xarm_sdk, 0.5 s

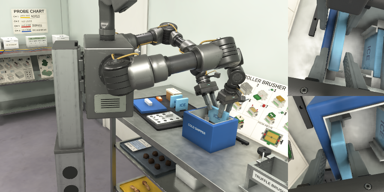R 591 -8 133, -8 20 -98, -93 -36 0, 35. L 559 48 150, 21 -54 -82, -93 -36 0, 28. Base. Camera -44 -1225 666, 19 93 -32, 98 -19 3
right.set_servo_cartesian([590.9, -7.6, 133.1, -180.0, 12.1, -68.8])
right.set_gripper_position(274)
left.set_servo_cartesian([558.8, 47.8, 149.9, -179.8, -35.4, -68.8])
left.set_gripper_position(215)
base.move(0.0, 0.0, 0.0)

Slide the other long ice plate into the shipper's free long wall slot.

right.set_servo_cartesian([589.5, -8.5, 96.9, -180.0, 12.1, -68.8])
right.set_gripper_position(258)
left.set_servo_cartesian([551.1, 68.8, 179.9, -179.7, -35.4, -68.9])
